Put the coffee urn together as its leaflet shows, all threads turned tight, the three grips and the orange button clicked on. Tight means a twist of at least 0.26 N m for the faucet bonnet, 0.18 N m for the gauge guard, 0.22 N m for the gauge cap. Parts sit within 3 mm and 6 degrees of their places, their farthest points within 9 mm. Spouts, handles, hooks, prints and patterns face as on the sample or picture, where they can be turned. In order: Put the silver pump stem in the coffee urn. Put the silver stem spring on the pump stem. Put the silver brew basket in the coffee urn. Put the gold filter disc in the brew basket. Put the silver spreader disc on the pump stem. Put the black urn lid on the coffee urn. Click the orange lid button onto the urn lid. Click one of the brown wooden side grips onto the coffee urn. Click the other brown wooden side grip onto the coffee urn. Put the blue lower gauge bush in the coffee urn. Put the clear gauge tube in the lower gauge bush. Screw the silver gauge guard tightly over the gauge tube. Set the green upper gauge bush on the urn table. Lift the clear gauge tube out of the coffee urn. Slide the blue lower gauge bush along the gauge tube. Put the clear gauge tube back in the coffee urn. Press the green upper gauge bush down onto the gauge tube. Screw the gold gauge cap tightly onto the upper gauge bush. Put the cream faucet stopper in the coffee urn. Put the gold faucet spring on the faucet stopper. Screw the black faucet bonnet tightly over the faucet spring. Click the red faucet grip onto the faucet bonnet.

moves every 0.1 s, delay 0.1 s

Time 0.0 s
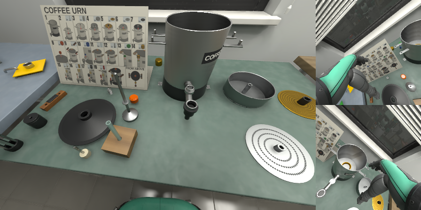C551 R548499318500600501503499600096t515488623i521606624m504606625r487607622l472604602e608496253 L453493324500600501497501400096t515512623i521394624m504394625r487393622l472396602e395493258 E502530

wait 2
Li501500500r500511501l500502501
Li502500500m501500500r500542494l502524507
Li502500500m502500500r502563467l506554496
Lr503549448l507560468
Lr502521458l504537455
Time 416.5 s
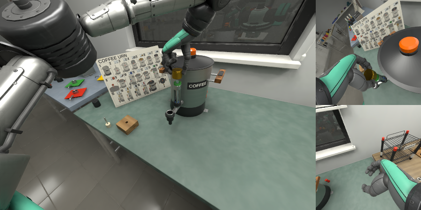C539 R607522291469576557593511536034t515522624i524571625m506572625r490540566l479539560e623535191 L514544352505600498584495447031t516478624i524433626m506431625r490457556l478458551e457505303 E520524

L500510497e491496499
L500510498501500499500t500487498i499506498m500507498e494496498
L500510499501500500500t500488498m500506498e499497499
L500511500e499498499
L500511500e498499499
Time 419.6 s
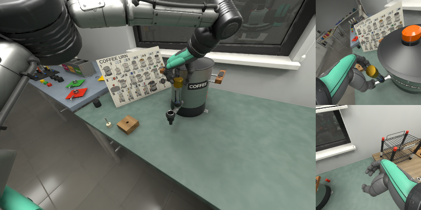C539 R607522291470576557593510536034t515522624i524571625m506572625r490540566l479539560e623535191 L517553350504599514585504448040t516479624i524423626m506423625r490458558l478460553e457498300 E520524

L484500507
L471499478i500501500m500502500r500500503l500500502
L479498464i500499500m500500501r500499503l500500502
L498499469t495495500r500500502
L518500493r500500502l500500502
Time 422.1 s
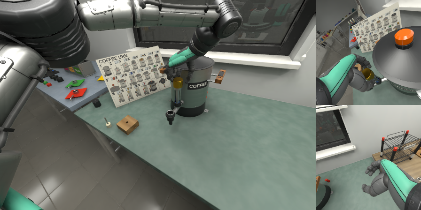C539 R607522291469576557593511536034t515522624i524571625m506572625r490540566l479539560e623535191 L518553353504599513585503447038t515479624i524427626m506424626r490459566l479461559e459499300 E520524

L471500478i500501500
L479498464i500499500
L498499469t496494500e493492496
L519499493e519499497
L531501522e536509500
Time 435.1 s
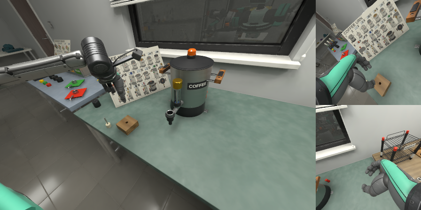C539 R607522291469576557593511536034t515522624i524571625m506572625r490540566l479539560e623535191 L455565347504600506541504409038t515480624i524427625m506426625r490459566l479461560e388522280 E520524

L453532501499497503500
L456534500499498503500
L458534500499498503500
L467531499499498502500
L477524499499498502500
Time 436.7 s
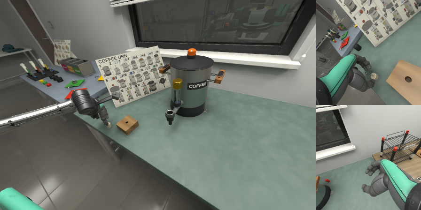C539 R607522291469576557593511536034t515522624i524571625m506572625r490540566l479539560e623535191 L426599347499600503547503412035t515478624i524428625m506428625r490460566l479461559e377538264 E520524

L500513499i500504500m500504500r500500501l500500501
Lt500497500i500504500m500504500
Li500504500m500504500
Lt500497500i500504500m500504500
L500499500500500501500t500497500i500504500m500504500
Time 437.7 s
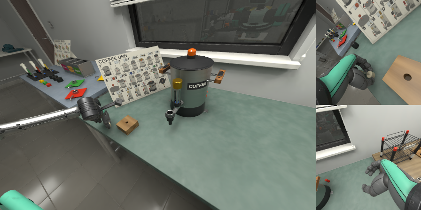C539 R607522291469576557593511536034t515522624i524571625m506572625r490540566l479539560e623535191 L426605347498600503547503412019t515473625i524439625m506439626r490460566l479461560e378538266 E520524

Lt501485496i499506498m500506497
L501492500i499507498m500507498r500500497l501499497
L503479500r500500497
L512467499r500500497l500500498
L526461499r500500497l500500498
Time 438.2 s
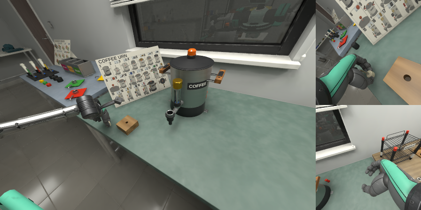C539 R607522291469576557593511536034t515522624i524571625m506572625r490540566l479539560e623535191 L427601347498600503547503412016t515469624i524439625m506438625r490460562l479460556e378538265 E520524

L538459499
L546462498r500499497l500499498
L550467497
L553472497
L554475497r499499498l500499498
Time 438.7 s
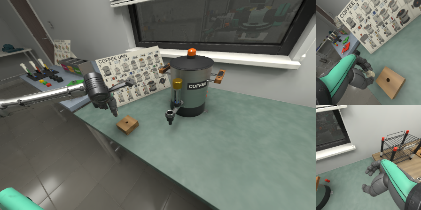C539 R607522291469576557593511536034t515522624i524571625m506572625r490540566l479539560e623535191 L445583346498600503547504412016t515469624i524439625m506438625r491459558l479459553e385530278 E520524

L555478495499500499500
L556482494
L557485493
L558489491
L558492490e550486526
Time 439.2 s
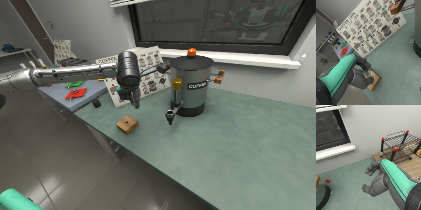C539 R607522291469576557593511536034t515522624i524571625m506572625r490540566l479539560e623535191 L473573344498600502547503412016t515469624i524439625m506438625r490458556l478458551e403520295 E520524

L557496489e551487521
L554499489e551492517
L547503490e544495512
L536507491
L523506494500500500500
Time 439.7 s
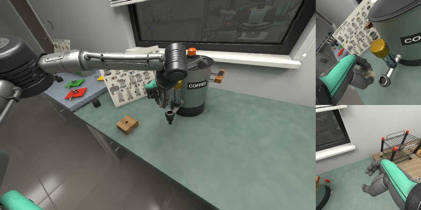C539 R607522291469576557593511536034t515522624i524571625m506572625r490540566l479539560e623535191 L500572338498600502547502412016t515469624i524439625m506438625r490458556l478458551e428515305 E520524

hold
L502500500
hold
hold
hold
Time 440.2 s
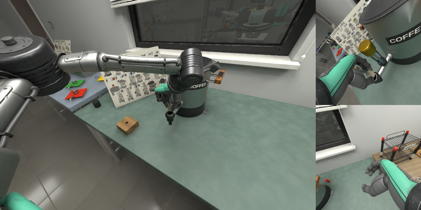C539 R607522291469576557593511536034t515522624i524571625m506572625r490540566l479539560e623535191 L506574337498600501547502412016t515469624i524439625m506438625r490458556l478458551e435515307 E520524

hold
hold
L499500500
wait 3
L499502498502500500500
L498504496503500501500
L498507496
L499508497501500501500
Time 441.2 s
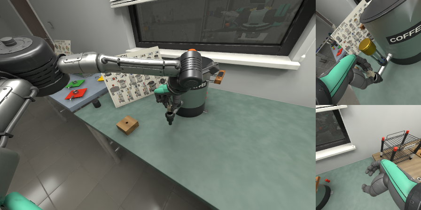C539 R607522291469576557593511536034t515522624i524571625m506572625r490540566l479539560e623535191 L506575337498600504547504412016t515469624i524439625m506438625r490458556l478458551e434516307 E520524

L500509498
L500508499
L500506500
hold
hold
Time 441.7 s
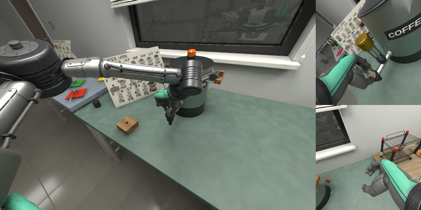C539 R607522291469576557593511536034t515522624i524571625m506572625r490540566l479539560e623535191 L506578336497600505547506412016t515469624i524439625m506438625r490458556l478458551e435517308 E520524

L500502500500500500500
Lt502487496i499506498r500499500
hold
L499502500
Lt501493498i499503499m500504498
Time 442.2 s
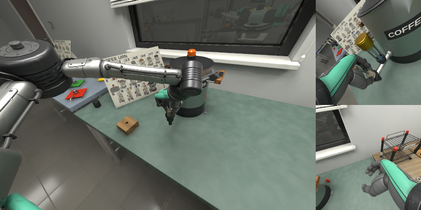C539 R607522291469576557593511536034t515522624i524571625m506572625r490540566l479539560e623535191 L506578336497600505547506412016t515469624i524439625m506438625r490458556l478458551e435517308 E520524

L500501500t499500500i499500500m500501500r500501500
L500500500t500501500i500499500m500499500
L500499500t500501500i500498500m500498500
Lt500502500i500498500m500497500
L500498500i500498500
L500494500
L499487500i500498500m500499500r500501502l500501503
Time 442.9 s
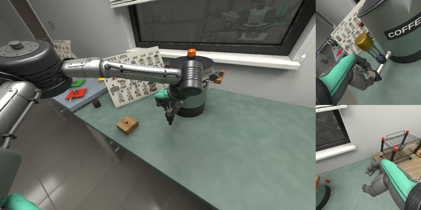C539 R607522291469576557593511536034t515522624i524571625m506572625r490540566l479539560e623535191 L506578336497600505547506412022t515473624i524436625m506435625r490458556l478458551e435517308 E520524

L499485500t500495500i500504500m500505500r500501510l501503509
L500489499
Lt500495500
L500500500i500501500l500500501
Lt500493498i499503499m500503498r500500499l500499499
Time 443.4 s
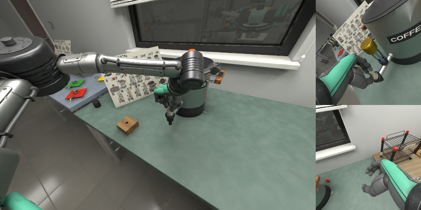C539 R607522291469576557593511536034t515522624i524571625m506572625r490540566l479539560e623535191 L506573336497600505547506412014t515468624i524439625m506439625r490460565l479461560e434516307 E520524

L500502500t500499500i499500500m500501500r500500501l500499500
L500506500t500496499i500502499m500502499r500500499l500500499
L500513500t501493498i500504499m500504499r500500497l500500497
L500516500t500502501i501499501m500498501r500500501l500500501e501502501
L499516500t500504502r500500502e502503501
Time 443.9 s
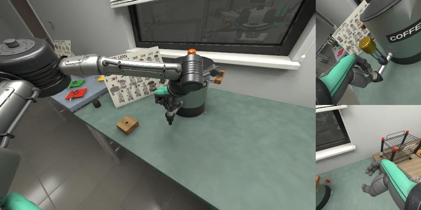C539 R607522291469576557593511536034t515522624i524571625m506572625r490540566l479539560e623535191 L506576336497600505547506412006t515463623i523442624m506443624r490460564l478461558e434517307 E520524

L499512500t500505502m500495502l500500502
L499508500t500506501m500494502
Lt501507502m500494503l501500500
Lm500493503
Lt501508502m500493504
Lt501509502m501492504
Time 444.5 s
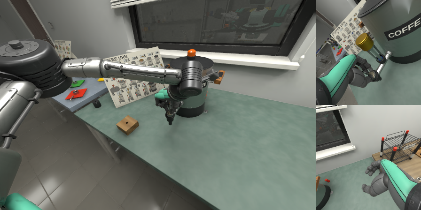C539 R607522291469576557593511536034t515522624i524571625m506572625r490540566l479539560e623535191 L506578336497600505547506412007t515463623i524440626m506443623r490460566l479461560e435517308 E520524

L499503500t501510502
L500497500t501514502i500497500m501488504
L500487500t501515502i500495500m500485504
L500476500t500503500m500490502
L500469499t499497499m500501498
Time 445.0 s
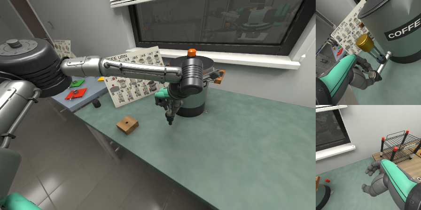C539 R607522291469576557593511536034t515522624i524571625m506572625r490540566l479539560e623535191 L506576336497600505547506412027t516476625i524437626m507431627r490460566l479461560e435516307 E520524

L500468499t499496499i500498500e499480493
L500468500500501500500t500500499i500496500m500502498e498478492
L498468502500502500500e497476490
L490464507499504500500e488478488
L482459513499506499500e477483487
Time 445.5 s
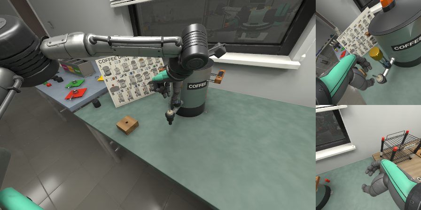C539 R607522291469576557593511536034t515522624i524571625m506572625r490540566l479539560e623535191 L505561336497600505546506411028t515475624i524432626m507432625r490460566l479461560e433507304 E520524

L474459518499508499500e470492488
L470464521500509499500e468497488
L473473520500509500500
L479481516500508500500
L489490509
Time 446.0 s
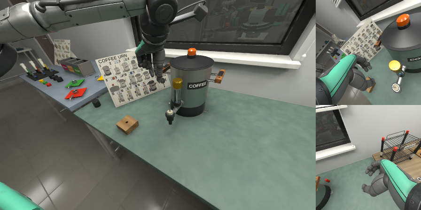C539 R607522291469576557593511536034t515522624i524571625m506572625r490540566l479539560e623535191 L494542344498600504533505406029t515475624i524431626m507431625r490460566l479461560e420502298 E520524

L496496503
hold
L500500500
hold
B501502499
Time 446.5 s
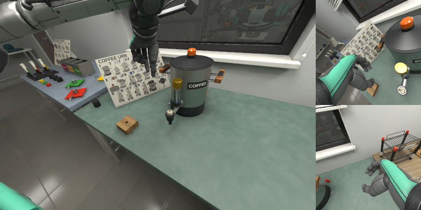C539 R607522291469576557593511536034t515522624i524571625m506572625r490540566l479539560e623535191 L491539347498600505530505405029t515475624i524431626m507431625r490460566l479461560e417503297 E520524

B502508497
B505516493
B508526488
B511534484
B513543481
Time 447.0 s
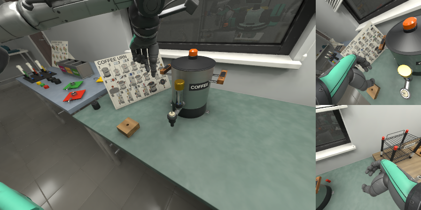C539 R607522291469576557593511536034t515522624i524571625m506572625r490540566l479539560e624536191 L491539347498600505530505405029t515475624i524431626m507431625r490460566l479461560e418503296 E520524

B515549478
B518556474
B520560472
B521565470
B522568469
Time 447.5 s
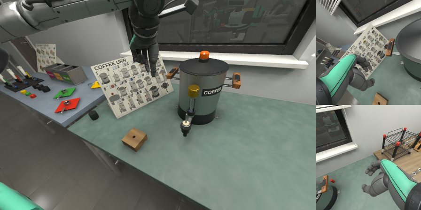C539 R607522291469576557593511536034t515522624i524571625m506572625r490540566l479539560e625535191 L491539347498600505530505405029t515475624i524431626m507431625r490460566l479461560e419503294 E520524

B523571467
B524572467
B523571467
B523570468
B522567469
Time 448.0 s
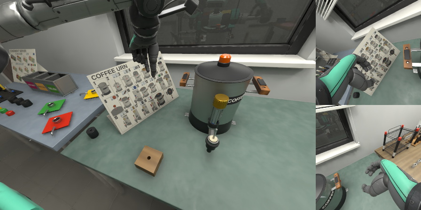C539 R607522291469576557593511536034t515522624i524571625m506572625r490540566l479539560e626535190 L491540347498600504530505405029t515475624i524431626m507431625r490460566l479461560e419503294 E520524

B521564471
B518558473
B516553476
B514546479
B513539482
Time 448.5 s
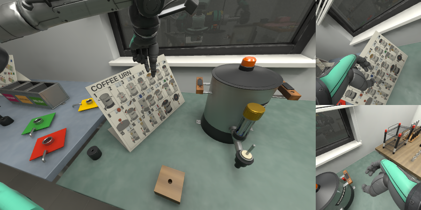C539 R607522291469576557593510536034t515522624i524571625m506572625r490540566l479539560e625535191 L491540347498600504530505405029t515475624i524431626m507431625r490460566l479461560e419503294 E520524

B510530486
B507522490
B503513494
hold
hold
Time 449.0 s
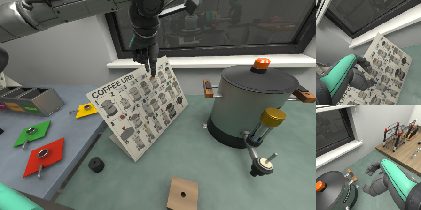C539 R607522291469576557593510536034t515522624i524571625m506572625r490540566l479539560e623535191 L491540347498600504530505405029t515475624i524431626m507431625r490460566l479461560e418503296 E520524

hold
hold
hold
hold
hold
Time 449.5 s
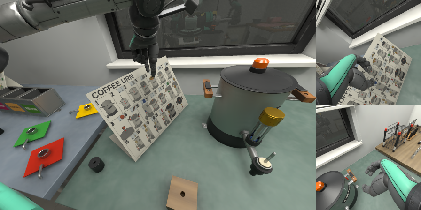C539 R607522291469576557593511536034t515522624i524571625m506572625r490540566l479539560e623535191 L491540347498600504530505405029t515475624i524431626m507431625r490460566l479461560e417503296 E520524

hold
L492494511500503500500
L482489524500506500500
L472486537500509500500
L468488543500513499500
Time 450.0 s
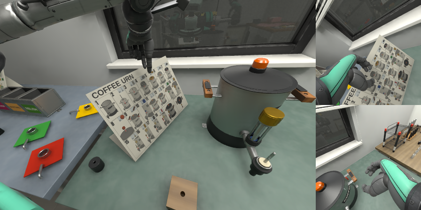C539 R607522291469576557593511536034t515522624i524571625m506572625r490540566l479539560e623535191 L486537353498600504525505403029t515475624i524431626m507431625r490460566l479461560e415504296 E520524

L466493547500516499500e482511495
L466502548500518500500
L468513547501519500500
L471524546501519500500
L474533543501518499500
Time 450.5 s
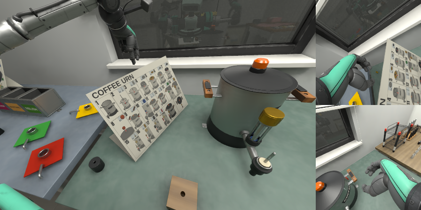C539 R607522291469576557593511536034t515522624i524571625m506572625r490540566l479539560e623535191 L470537376500600504496504400029t515475624i524431626m507431625r490460566l479461560e408510295 E520524

L478539539500516499500
L481544535500514500500e501518506
L483547532501513500500e505516508
L486551529501511500500
L487553526501509500500
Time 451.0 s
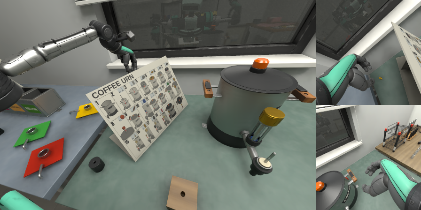C539 R607522291469576557593511536034t515522624i524571625m506572625r490540566l479539560e623535191 L460558395501600503470503405029t515475624i524431626m507431625r490460566l479461560e408520298 E520524

L490556522501508500500
L492556519501507500500
L494557514500506500500
L496555510500505500500e513523508
L497548506500504500500e511519505
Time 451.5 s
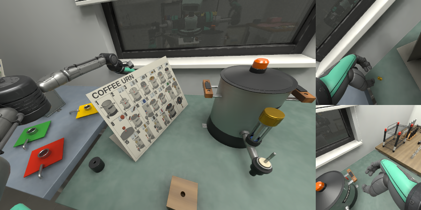C539 R607522291469576557593511536034t515522624i524571625m506572625r490540566l479539560e623535191 L455586405501600503458503409029t515475624i524431626m507431625r490460566l479461560e413532303 E520524

L499536503501503500500
L500519501
hold
hold
hold
hold
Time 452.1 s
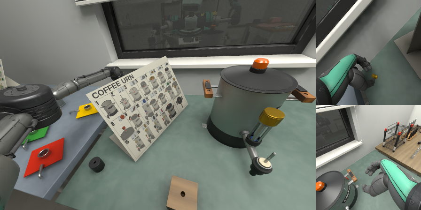C539 R607522291469576557593511536034t515522624i524571625m506572625r490540566l479539560e623535191 L455599406501600503455504411029t515475624i524431626m507431625r490460566l479461560e417538305 E520524

L501508499t500499500i500501500
L501517498t500496499i499503499m500502499r500500499l500500499
L501519498499500499500t500498500i500503500m500502500r500501500l500501500
L500514500t500497500i500505500m500504500r500501500
L500507500500500500500t500498501m500504501r500500501
Lt500497500i500505500m500504500r500499500
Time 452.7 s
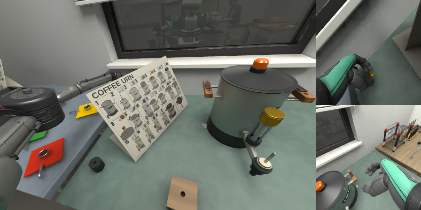C539 R607522291469576557593511536034t515522624i524571625m506572625r490540566l479539560e623535191 L455605405502600502455503411024t515473624i524434625m507434625r490460566l479461560e418541305 E520524

Lt499496500i500505500m500505500l500499500
Lt499496500i500505500m500505500
Lt500496500i500505500m500505500
Lt500496500i500505500m500505500
Lt500496500i500506500m500505500
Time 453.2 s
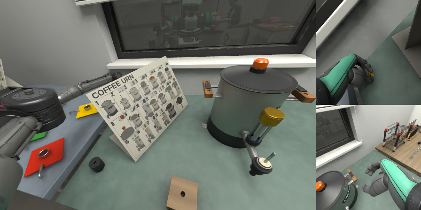C539 R607522291469576557593511536034t515522624i524571625m506572625r490540566l479539560e623535191 L455606406502600503455503411011t515467624i524442626m507441625r490459566l479461560e418542305 E520524

Lt500501500i500506500m499500500
Lt500495499i499502499m499502499
Lt501490497i499502498m500504498r500500498l500500498
Lm500504498r500500497l501500497
L500492500r500500497
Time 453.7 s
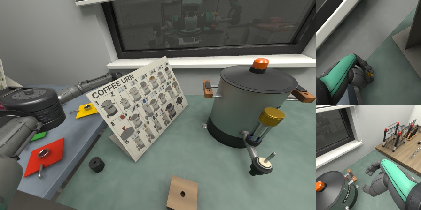C539 R607522291469576557593511536034t515522624i524571625m506572625r490540566l479539560e623535191 L455606406502600503455503411007t515466625i524446626m506443626r490459566l479461559e418542305 E520524

L500479500500499500500t500493498i499503499m500505498r500500497l501500497
L501463499r500500497
L502452496500498500500r500500497l500500498e491476498
L503445494500497500500r500500497l500500498
L505444492499496500500
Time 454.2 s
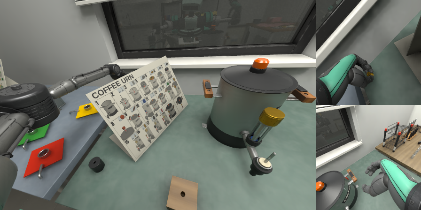C539 R607522291469576557593511536034t515522624i524571625m506572625r490540566l479539560e623535191 L456593405502600503457504410006t515465624i524445625m507443626r490460561l479461555e415536304 E520524

L507444489499496500500r500499497l500499498
L509445486499495500500t500491497i499504498m499506497l500499498
L511446483500494500500t500490497e492477492
L513447480500494500500m499507497r499499499l500499499e493476491
L516449477499493500500i499504499e496477493
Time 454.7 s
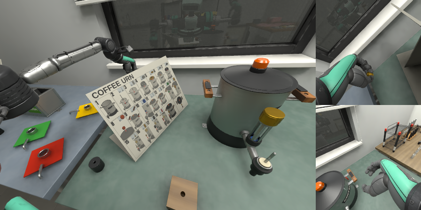C539 R607522291469576557593511536034t515522624i524571625m506572625r490540566l479539560e623535191 L459565399501600503464503407006t515465624i524446625m506443625r491459557l479459552e411524301 E520524

L518451474499492500500m500506497r499499499l500499499e498479493
L521455470499491500500r500499499e499479493
L524458467499490500500
L527465464499488500500
L531471462499486500500
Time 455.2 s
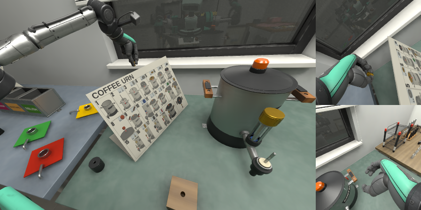C539 R607522291469576557593511536034t515522624i524571625m506572625r490540566l479539560e623535191 L469542386501600503479503402006t515465624i524446625m506443625r490458556l478458551e409513297 E520524

L535480460499484500500
L538490460499483500500
L536498464499485500500e519484502
L530504472499488500500
L519505483499492500500
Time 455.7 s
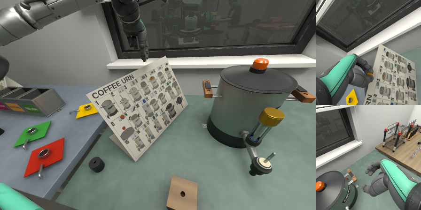C539 R607522291469576557593511536034t515522624i524571625m506572625r490540566l479539560e623535191 L485533366501600503505503400006t515465624i524446625m506443625r490457556l478458551e415505297 E520524

L509503492499496500500
hold
hold
hold
Lt499490496
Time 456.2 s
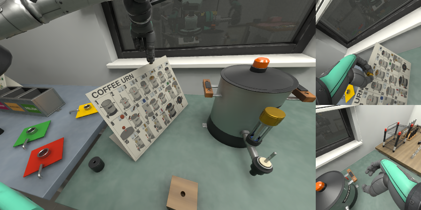C539 R607521291469576557593511536034t515522624i524571625m506572625r490540566l479539560e623536191 L490534361500600502513502401006t515465624i524446625m506443625r490457556l478458551e418503297 E520524

B499497501
B497492504
B495486507
B492481510
B490475512
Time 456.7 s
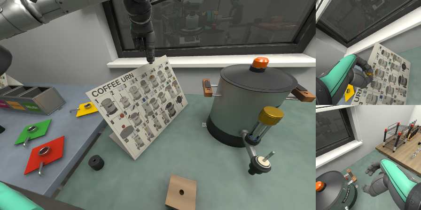C539 R607521291469576557593511536034t515522624i524571625m506572625r490540566l479539560e623535191 L490534361500600502513502401006t515465623i524446625m506443625r490457556l478458551e419503297 E520524

B488469514
B487464517
B485460519
B483456521
B482452523
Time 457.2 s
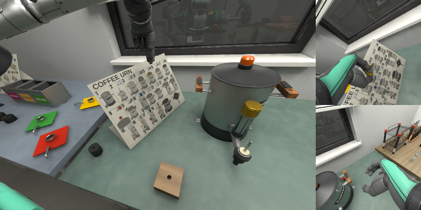C539 R607521291469576557593511536034t515522624i524571625m506572625r490540566l479539560e623535191 L490534362500600502513502401006t515465623i524446625m506443625r490457556l478458551e418503297 E520524

L500499499 B481449525
B480446526
B479444527
B479443528
B479442528
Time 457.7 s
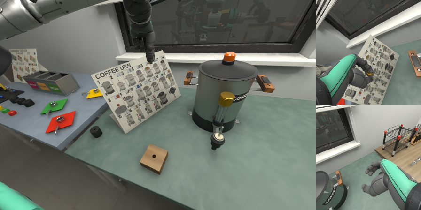C539 R607521291469576557593511536034t515522624i524571625m506572625r490540566l479539560e623536191 L490534362500600502513502401006t515465623i524446625m506443625r490457556l478458551e418503297 E520524

B479442527
B479442527
B479443527
B479444527
B480446526
